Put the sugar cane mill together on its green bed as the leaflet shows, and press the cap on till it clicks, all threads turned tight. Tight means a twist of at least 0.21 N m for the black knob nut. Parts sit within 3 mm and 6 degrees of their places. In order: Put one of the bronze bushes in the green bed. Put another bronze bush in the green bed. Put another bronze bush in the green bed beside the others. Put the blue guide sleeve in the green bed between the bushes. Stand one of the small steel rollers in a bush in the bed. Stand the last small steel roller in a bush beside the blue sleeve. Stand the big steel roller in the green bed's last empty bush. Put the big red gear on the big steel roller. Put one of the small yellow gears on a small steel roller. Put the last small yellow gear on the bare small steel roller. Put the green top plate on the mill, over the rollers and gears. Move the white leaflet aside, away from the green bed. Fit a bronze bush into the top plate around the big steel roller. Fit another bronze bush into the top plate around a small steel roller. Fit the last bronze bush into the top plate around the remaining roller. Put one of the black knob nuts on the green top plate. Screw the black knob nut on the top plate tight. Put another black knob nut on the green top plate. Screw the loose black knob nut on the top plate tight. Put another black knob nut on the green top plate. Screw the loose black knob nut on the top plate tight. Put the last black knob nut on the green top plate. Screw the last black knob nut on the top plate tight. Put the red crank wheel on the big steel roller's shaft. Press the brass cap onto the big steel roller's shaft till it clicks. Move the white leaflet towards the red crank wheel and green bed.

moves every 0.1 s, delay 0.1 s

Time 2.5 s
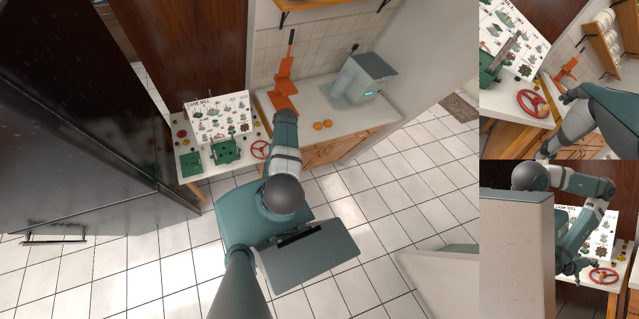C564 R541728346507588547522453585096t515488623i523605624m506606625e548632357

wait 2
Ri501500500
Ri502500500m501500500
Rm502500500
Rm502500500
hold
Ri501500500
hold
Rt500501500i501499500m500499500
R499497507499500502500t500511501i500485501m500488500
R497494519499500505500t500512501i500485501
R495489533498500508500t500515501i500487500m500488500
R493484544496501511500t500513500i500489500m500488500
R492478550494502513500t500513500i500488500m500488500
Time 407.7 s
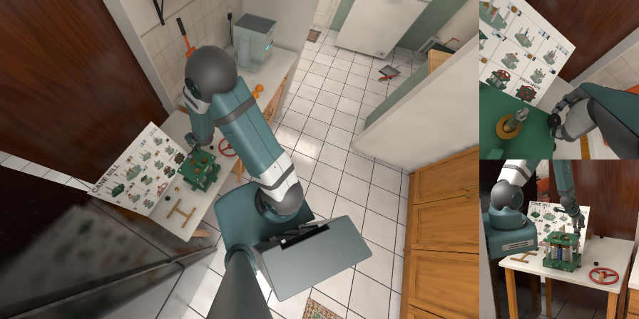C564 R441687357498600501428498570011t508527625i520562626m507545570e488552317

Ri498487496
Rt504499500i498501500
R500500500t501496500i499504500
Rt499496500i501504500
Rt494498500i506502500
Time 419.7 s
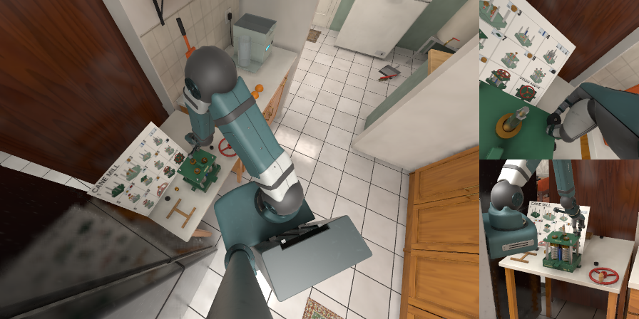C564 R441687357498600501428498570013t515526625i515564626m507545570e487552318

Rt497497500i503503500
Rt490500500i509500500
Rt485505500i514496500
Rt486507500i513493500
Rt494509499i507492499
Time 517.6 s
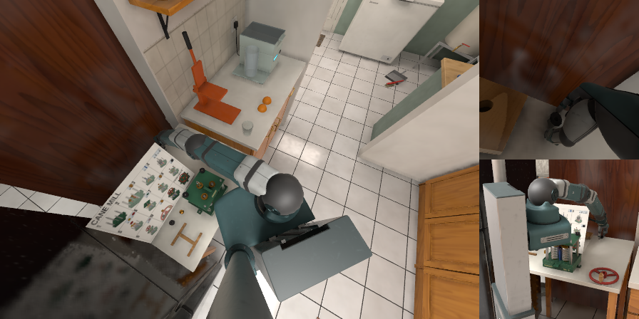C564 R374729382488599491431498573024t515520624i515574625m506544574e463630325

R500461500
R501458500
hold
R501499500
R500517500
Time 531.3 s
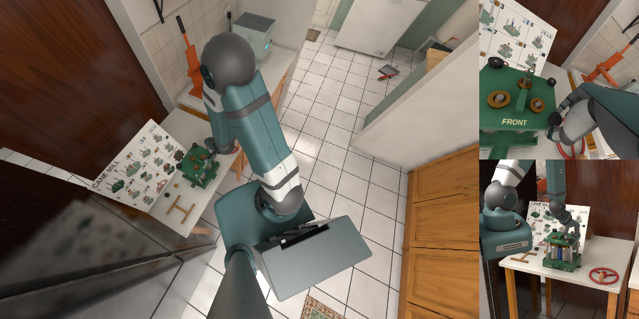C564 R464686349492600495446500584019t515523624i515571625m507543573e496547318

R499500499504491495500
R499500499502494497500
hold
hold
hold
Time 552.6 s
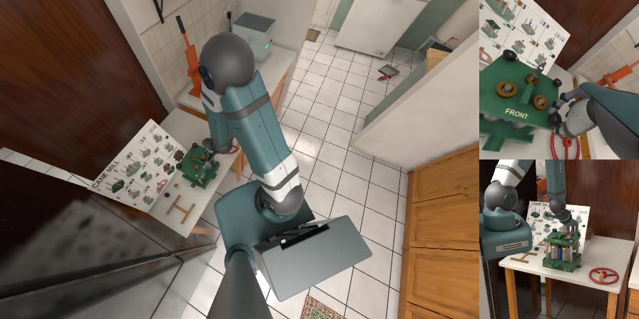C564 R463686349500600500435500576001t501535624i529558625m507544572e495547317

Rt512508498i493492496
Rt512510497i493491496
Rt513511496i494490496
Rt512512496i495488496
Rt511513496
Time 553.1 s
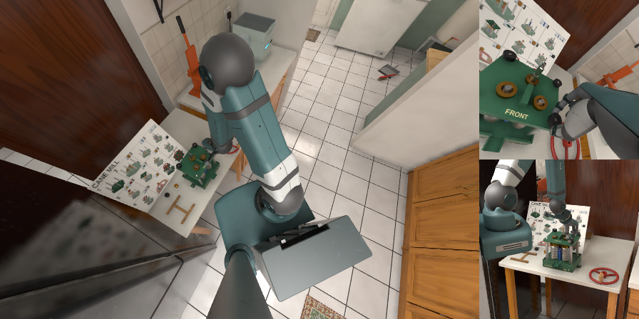C564 R463686349500600500435500576009t509529625i520563626m507544572e495547317

Ri499487496
Rt503498500i498502500
Rt502495500i499505500
Rt499495499i500505499
Rt493498499i507502499
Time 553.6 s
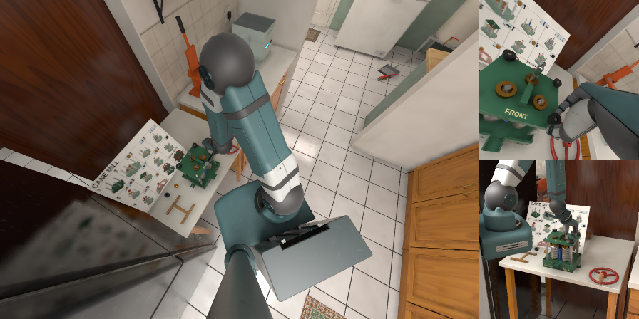C564 R463686349500600500435500576013t516527625i515566626m507544572e495547317

Rt486502500i513498500
Rt484507500i515493500
Rt488509500i510492500
Rt497510499i502490499
Rt506512499i495488498
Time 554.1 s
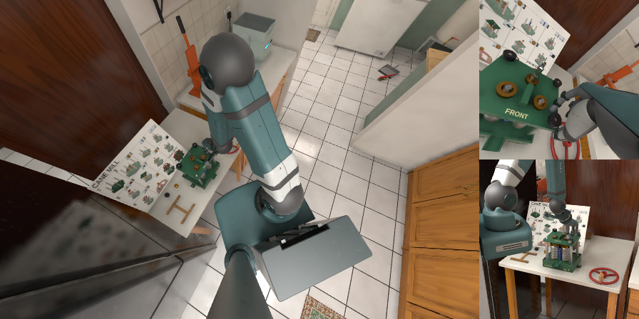C564 R463686349500600500435500576007t499531624i531562625m507544572e495547317

Rt510513499i493487497
Rt511508500i494491497
Rt511507499
R500501500t512507498i494491496
Rt512508498i493491496
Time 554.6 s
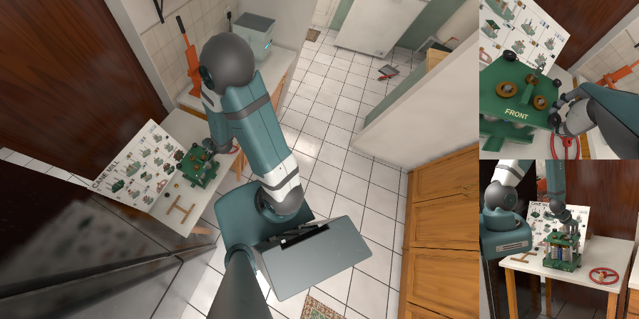C564 R463686349500600500435500576002t502534624i528559626m507544572e495547317

Rt513509497i493491496
Rt513510497i493490496
Rt513512496i494489496
Rt512513496
Rt510514496i498487496
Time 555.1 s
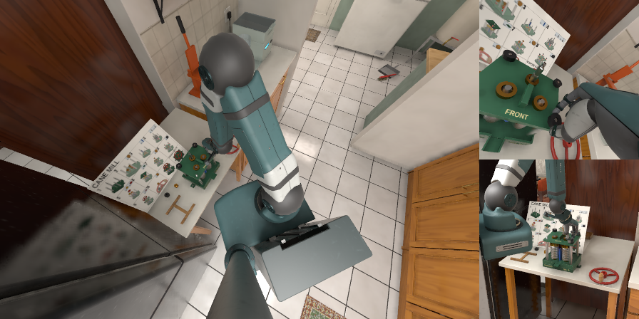C564 R463686349500600500435500576010t510529624i519563626m507544572e495547317

Rt505500500i498501500
Rt504496500i499504500
Rt501496499
Rt496497499i504502499
Rt488501500i510499500
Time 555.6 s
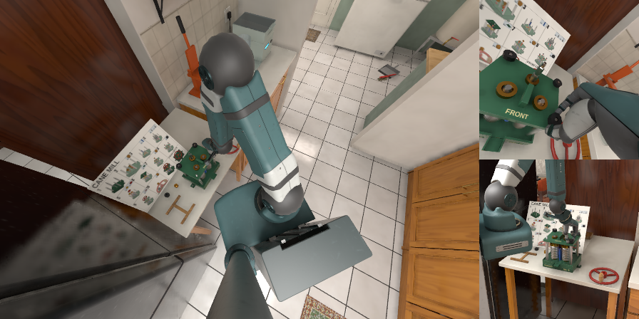C564 R463687349500600500435500576016t517525624i515568626m507544572e495547317

Rt484505500i515495500
Rt485508500i513493500
Rt494509500i506492499
Rt503511500i498489498
Rt510513499i493487497
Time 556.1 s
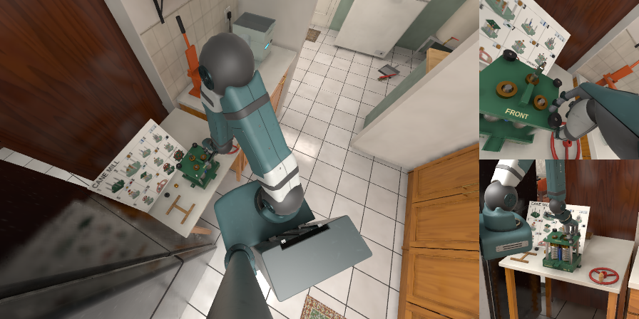C564 R463687349500600500435500576005t499532624i531560625m507544572e495547317

Rt512509499
Rt511508499
Rt511508498i494491496
Rt512508498i493491496
Rt513509497i493491495
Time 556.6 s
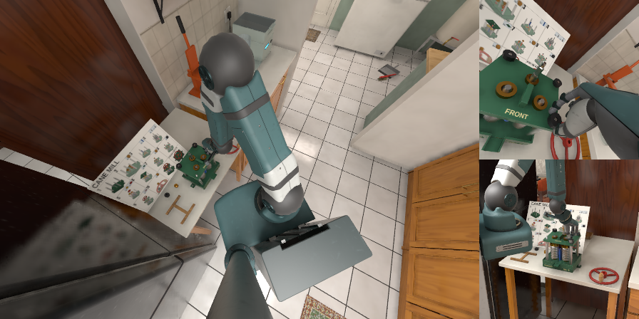C564 R463687349500600500435500576003t502533624i528559626m507544572e495547317

R501500500t513510497i493490496
Rt514511497i494489496
Rt513513496i494488496
Rt511514496
Rt506501499i497500499
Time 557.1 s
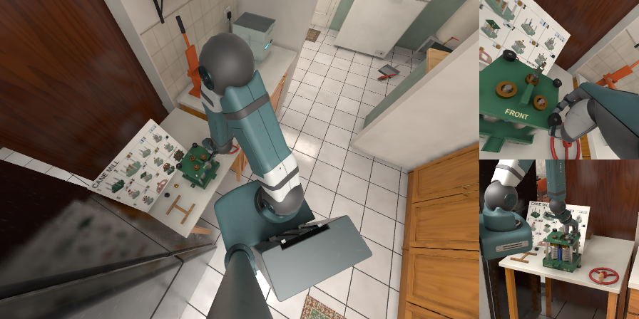C564 R463687349500600500435500576011t513528625i517565626m507544572e495547317

Rt503498499i499502499
Rt501496500i499504500
Rt498497500i502502500
Rt491499500i508500500
Rt485504500i514496500
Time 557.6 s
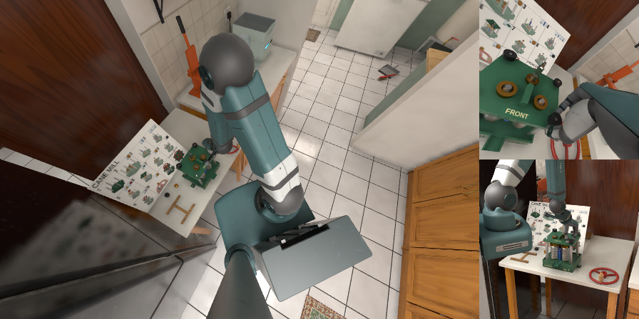C564 R464687349500600500435500576016t517524624i515568626m507544572e495547318

Rt484507500i515493500
Rt490509500i509492500
Rt500510499i501490498
Rt507513499i494488497
Rt510513498i492487496
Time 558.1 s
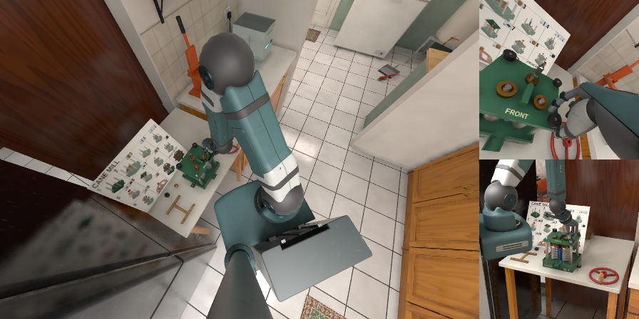C564 R464687349500600500435500576004t500532624i531559625m507544572e495547317

Rt511508499i494491497
Rt511507499
Rt512507498i494492496
Rt512509497i493492496
Rt513510497i493491496
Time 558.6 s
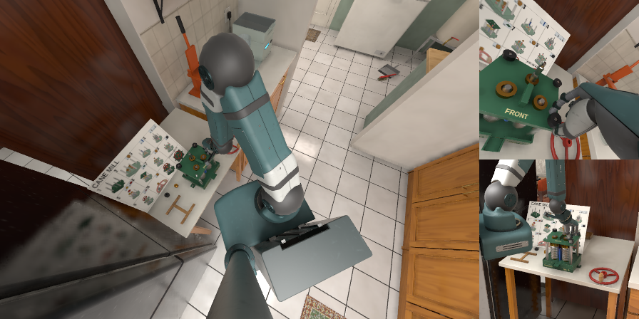C564 R463687349500600500435500576004t504532624i528559625m507544572e495547317

Rt512511496i493490496
Rt512512496i494489496
hold
Rt508514496
Rt503499500i498502500
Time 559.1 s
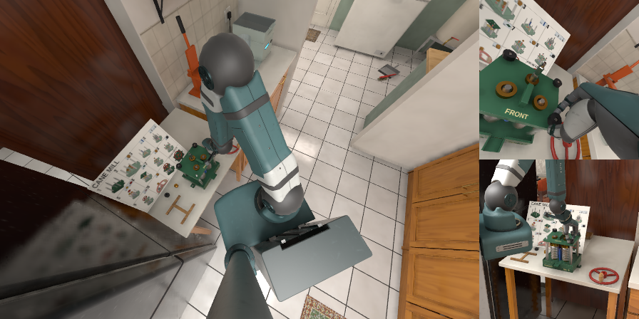C564 R463687349500600500435500576010t514528624i517564626m507544572e495547317

Rt502496500i498505500
Rt500495500i499505500
R500500500t495497500i505502500
Rt488501500i512498500
Rt484506500i516494500
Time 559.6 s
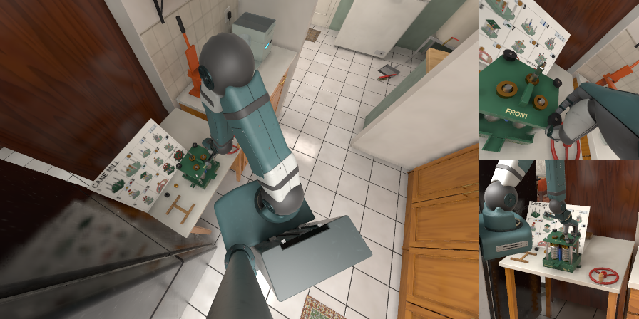C564 R463687349500600500435500576017t514524624i518568626m507544572e495547318

Rt487509500i512492500
Rt495510499i504491499
Rt504512499i496489498
Rt510513498i493487496
Rt511508499i494491497
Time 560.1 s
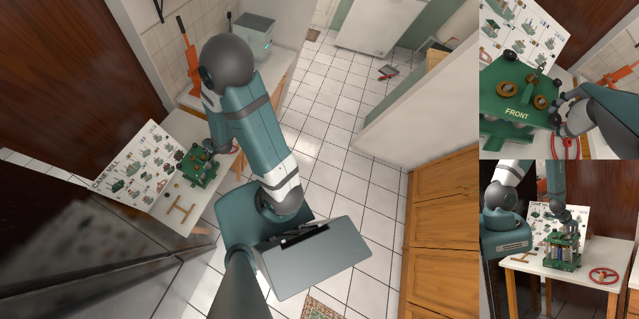C564 R463687349500600500435500576002t500534624i530558625m507544572e495547318

Rt511507499
Rt511507499i494492497
Rt512508498i494491496
Rt513509497i493491496
Rt513510497i493490496
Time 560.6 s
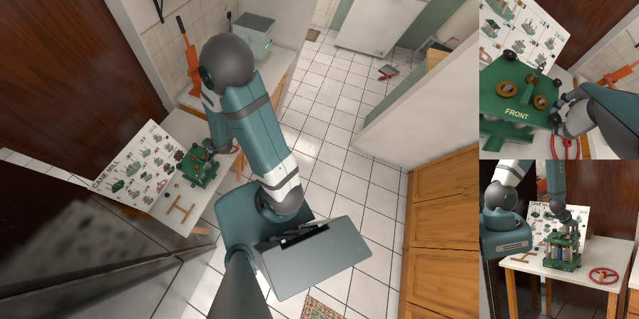C564 R463687349500600500435500576005t504532624i526560626m507544572e495547317

Rt513511496i493490496
Rt512513496
Rt510514496
Rt505500500i498501500
Rt503497500i498503500
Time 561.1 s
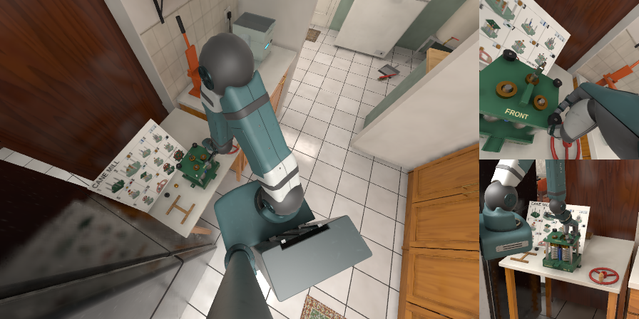C564 R463687349500600500435500576011t514528624i516564626m507544572e495547317

Rt502496500i498504500
Rt497497499i502503499
Rt490499500i509500500
Rt485504500i515496500
Rt485507500i515493500
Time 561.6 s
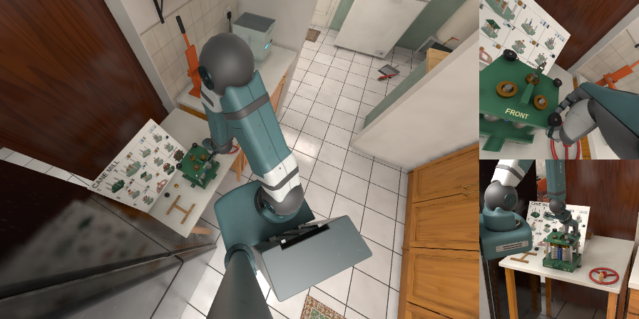C564 R463687349500600500435500576017t513524624i518568625m507544572e495547317

Rt492509499i508492499
Rt501511499i499490498
Rt508513499i493487497
Rt510512499i493487497
Rt511508499i494491497
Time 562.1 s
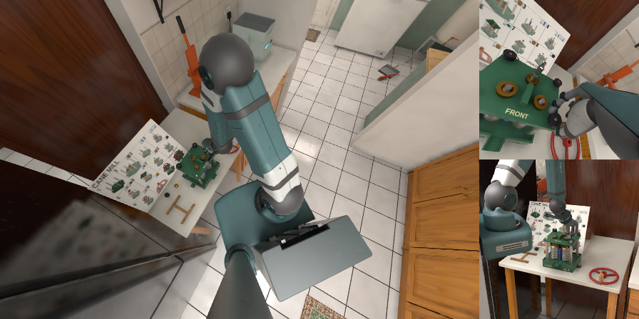C564 R463687349500600500435500576002t501534624i530558625m507544572e495547317

Rt511508499
Rt512508498i493491496
Rt512508497i493491496
Rt514509497i493491496
Ri493490496
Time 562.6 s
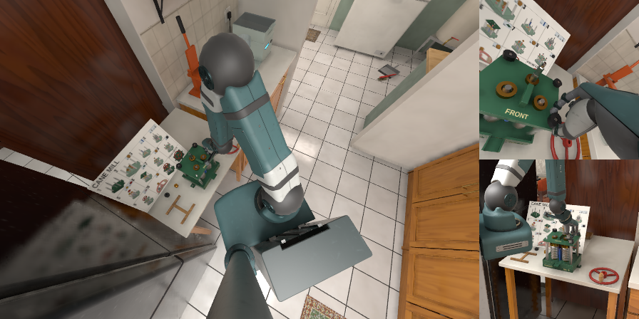C564 R463687349500600500435500576006t504531624i525561626m507544572e495547317

Rt513512496
Rt511514496i496487496
Ri499487496
Rt504498500i498502500
Rt503496500i499504500
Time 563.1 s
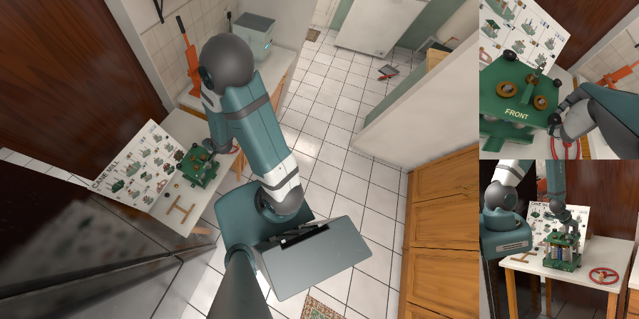C564 R463687349500600500435500576011t515528624i515565626m507544572e495547317

Rt500496500i500504500
Rt493498499i506501499
Rt486502500i513497500
Rt483507500i515493500
Rt488508500i511492500
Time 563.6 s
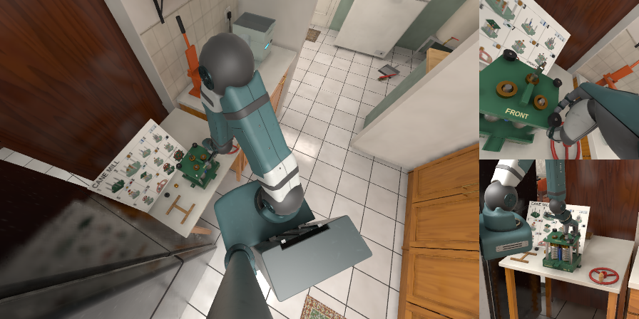C564 R463687349500600500435500576016t510525624i521568626m507544572e495547317

Rt498510500i503491499
Rt507512499i496488497
Rt510513498i492487496
Rt511508499i493490497
Rt511508499i493491497
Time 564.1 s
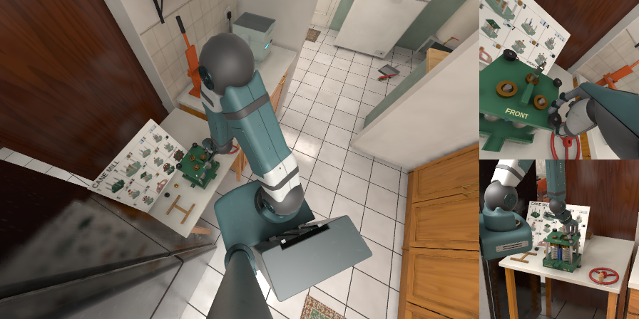C564 R463687349500600500435500576002t501534624i530558625m507544572e495547318

Rt512508498i494491496
Rt512509498i494491496
Rt512510497i493490496
Rt512511496i493490496
Rt512513496i494489496
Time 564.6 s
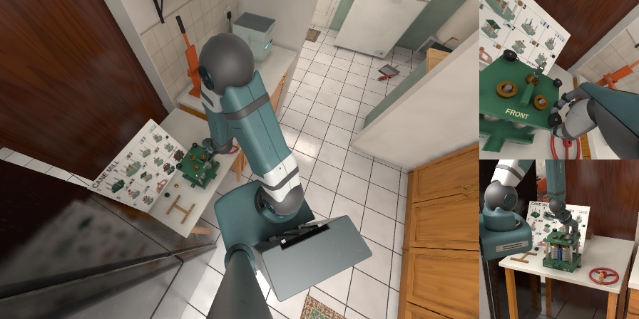C564 R463687349500600500435500576008t507530625i524562626m507544572e495547317

Ri496488496
R501500500t509515496i498487496
Rt503500499i497501499
Rt502497499i498504499
Rt501496499i499504499
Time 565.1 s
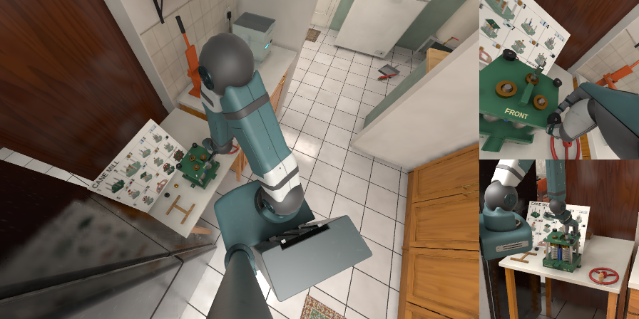C564 R463687349500600500435500576011t516528625i516565626m507544572e495547317

Rt496497500i504502500
Rt488500500i510499500
Rt484505500i515495500
Rt485508500i513493500
Rt494509500i506492500
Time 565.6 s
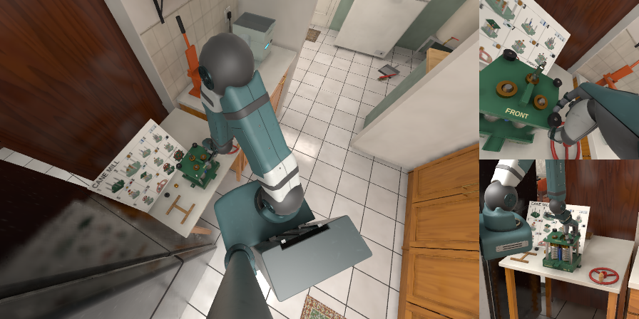C564 R463687349500600500435500576015t506525624i525567625m507544572e495547318

Rt503512499i498489498
Rt510513499i493487497
Rt512509499
Rt511507499i494491497
Rt511507499i494491497
